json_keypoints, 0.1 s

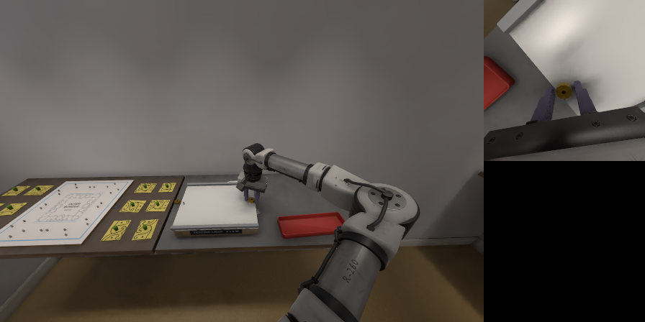R 750 -34 80, 0 0 -100, 32 95 0, 35. Base. Camera 259 1 591, 84 1 -54, 1 -100 0
{"arm": {"points": [750.7, -34.4, 200.5, 741.5, -59.7, 80.4, 759.3, -7.9, 80.6]}, "base": [0.0, 0.0, 0.000]}

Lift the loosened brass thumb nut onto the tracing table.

{"arm": {"points": [750.3, -34.3, 200.6, 729.3, -51.2, 80.5, 771.5, -16.2, 80.7]}, "base": [-0.1, -0.1, 0.000]}
